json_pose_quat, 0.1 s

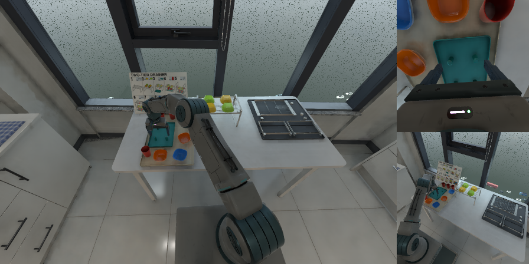R 632 355 76, -1 0 -100, 4 100 0, 102. Base. Camera 2 146 791, 66 -4 -75, -6 -100 0
{"arm": {"position": [0.632, 0.355, 0.076], "rotation": [0.003, -0.020, -1.000, 0.002], "gripper": 0.102}, "base": [0.000, 0.000, 0.000]}

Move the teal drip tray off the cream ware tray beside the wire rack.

{"arm": {"position": [0.633, 0.355, 0.054], "rotation": [0.003, -0.020, -1.000, 0.001]}}
